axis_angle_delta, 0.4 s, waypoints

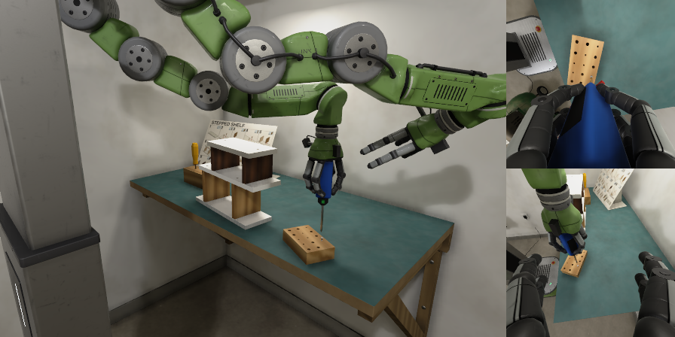R 573 -339 314, 8 80 -60, 100 -10 0, 126, tips 19 -79 144, 18 78 144, -18 79 144, -18 -79 144. L 518 -198 193, -1 -2 -100, 97 -24 -1, 16, tips 20 15 145, 18 -17 146, -18 -18 146, -18 19 145. Base. Camera -220 -671 503, 67 69 -28, 72 -70 0

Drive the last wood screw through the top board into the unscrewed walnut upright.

right position: 0.0 0.0 0.0; rotation: -0.99 0.15 0.07 0.3; thumb: 0.0 0.0 0.0; index: 0.0 0.0 0.0; middle: 0.0 -0.1 0.0; ring: 0.0 -0.1 0.0
left position: 0.0 -0.3 -0.6; gripper: 0.1; thumb: -0.1 -3.3 -2.1; index: -0.1 4.7 -3.4; middle: -0.1 4.8 -3.4; ring: -0.1 -4.7 -3.3
base: 0.0 0.1 0.0
